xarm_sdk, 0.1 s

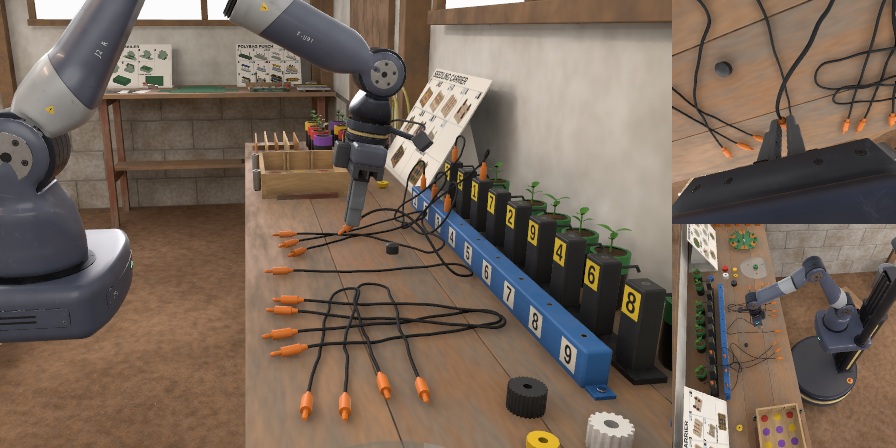R 534 17 90, -17 0 -99, 0 -100 0, 10. Base. Camera 391 -924 373, 12 95 -30, 99 -12 0
arm.set_servo_cartesian([534.4, 16.6, 89.5, -179.8, 9.5, 0.1])
arm.set_gripper_position(78)
base.move(0.0, 0.0, 0.0)

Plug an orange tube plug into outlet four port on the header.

arm.set_servo_cartesian([566.2, 31.2, 97.0, -180.1, 0.0, 0.1])
arm.set_gripper_position(0)
base.move(0.0, -0.1, 0.0)
